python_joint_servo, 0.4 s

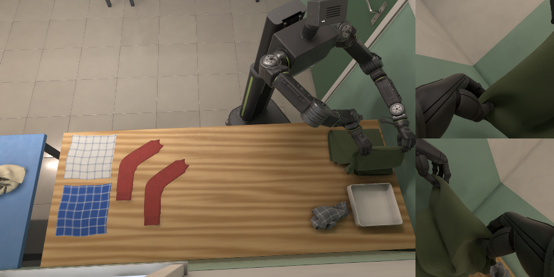R joints 100 5 -126 93 -153 68 -60, 611 37 958, 46 0 -89, 89 1 46, 0, tips 18 40 101, 17 55 106, 3 50 104, -10 45 101, -23 48 92. L joints 42 39 -43 74 102 -10 -47, 707 214 956, 64 -35 -69, -63 28 -73, 2, tips 16 -35 103, 19 -51 106, 8 -48 106, -10 -43 102, -24 -44 92. Torso joints 738. Base. Camera 589 -863 2217, -33 20 -92, 52 85 0
right.servo_j([1.752, 0.079, -2.208, 1.618, -2.664, 1.195, -1.045])
right.gripper.move(0.000)
right.move_thumb(0.018, 0.040, 0.101)
right.move_index(0.017, 0.055, 0.106)
right.move_middle(0.003, 0.050, 0.104)
right.move_ring(-0.010, 0.045, 0.101)
right.move_little(-0.023, 0.048, 0.092)
left.servo_j([0.734, 0.680, -0.754, 1.286, 1.781, -0.168, -0.826])
left.gripper.move(0.002)
left.move_thumb(0.016, -0.035, 0.103)
left.move_index(0.019, -0.051, 0.106)
left.move_middle(0.008, -0.048, 0.106)
left.move_ring(-0.010, -0.043, 0.102)
left.move_little(-0.024, -0.044, 0.092)
torso.move(0.738)
base.move(0.000, 0.000, 0.000)

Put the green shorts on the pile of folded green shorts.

right.servo_j([1.726, 0.038, -2.192, 1.680, -2.636, 1.260, -1.016])
right.move_thumb(0.019, 0.069, 0.081)
right.move_index(0.017, 0.030, 0.095)
right.move_middle(0.004, 0.041, 0.099)
right.move_ring(-0.010, 0.042, 0.100)
left.servo_j([0.548, 0.733, -0.607, 1.415, 1.843, -0.179, -0.937])
left.gripper.move(0.000)
left.move_thumb(0.019, -0.070, 0.079)
left.move_index(0.017, -0.026, 0.094)
left.move_middle(0.005, -0.034, 0.099)
left.move_ring(-0.010, -0.039, 0.100)
